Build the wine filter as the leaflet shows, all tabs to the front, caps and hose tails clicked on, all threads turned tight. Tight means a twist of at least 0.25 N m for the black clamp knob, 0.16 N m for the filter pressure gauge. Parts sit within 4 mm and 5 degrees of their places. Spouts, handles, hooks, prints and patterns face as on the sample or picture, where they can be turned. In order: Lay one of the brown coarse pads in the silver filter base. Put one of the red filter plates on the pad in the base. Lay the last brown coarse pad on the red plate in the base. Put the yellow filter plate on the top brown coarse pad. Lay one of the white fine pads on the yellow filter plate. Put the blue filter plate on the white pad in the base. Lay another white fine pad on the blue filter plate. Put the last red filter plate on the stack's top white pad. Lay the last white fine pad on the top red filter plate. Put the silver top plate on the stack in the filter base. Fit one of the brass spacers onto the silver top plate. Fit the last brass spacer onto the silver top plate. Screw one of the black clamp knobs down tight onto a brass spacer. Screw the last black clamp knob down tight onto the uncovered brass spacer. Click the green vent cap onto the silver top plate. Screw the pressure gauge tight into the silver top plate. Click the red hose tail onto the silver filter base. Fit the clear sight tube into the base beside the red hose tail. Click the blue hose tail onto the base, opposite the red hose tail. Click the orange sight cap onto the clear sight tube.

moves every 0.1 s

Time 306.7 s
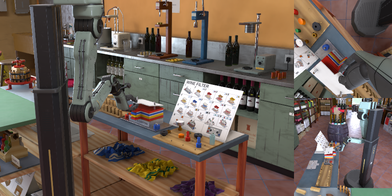C516 R479655788560520578489598483001t520548647i530568649m508567649r487552567e418632673

hold
R498500498i500501500m500501500
R495502495
R492504493
R492505492
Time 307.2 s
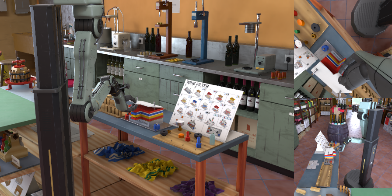C516 R477656787560520578489598483003t520547647i530570649m508568649r487552567e418631670

R491505491
R491505492
R492499497502503502500t500498500m500501500r500499502
R494489505504509506500t500496501i500501500m500502500r500498506
R497481516507514510500t499495502i500501501m500503501r500499506
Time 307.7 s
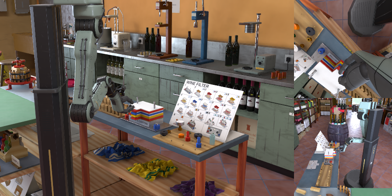C516 R472655784564520574484598487005t520546647i530570649m508569649r487551570e421631667

R501479525509518513500t499496502i500502501r500499507
R504480530511521514500t500497501r500499506
R505482531512522514500r500498505
R506484531512522515500t500499500m501500500r500499503
R507487532511522515500
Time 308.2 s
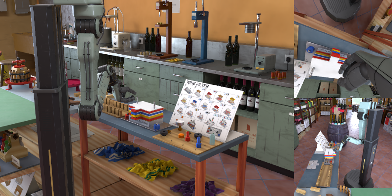C516 R475645799582526550460590519012t520541649i530572650m508571650r487549579e426636691

R508489532511522515500r500500501
R508491532512521514500
R509493532512521514500
R510495531512522515500
R510497531513522515500
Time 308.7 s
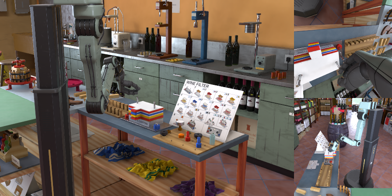C516 R481641815588542521454569556012t519541649i530572650m509571650r487549580e431635717

R510498532513522514500
R511500532512521514500
R511502531512521515500
R512503531513521515500
R512505531513521514500
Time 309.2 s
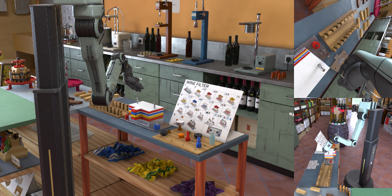C516 R487643832578563497470541586012t519541649i530572650m509571650r487549580e436630735

R512507530513522514500
R512508530513522514500
R512509530513521514500
R512511530513521514500
R512513529513521514500
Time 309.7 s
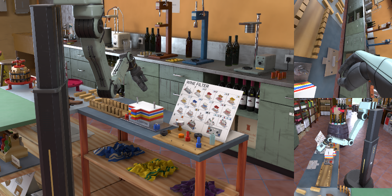C516 R492647846557581486499517599012t519541649i530572650m509571650r487549580e442623749

R512515528513521514500
R513517528514522514500
R513518528514521514500
R511519526513520513500
R510520524512519512500
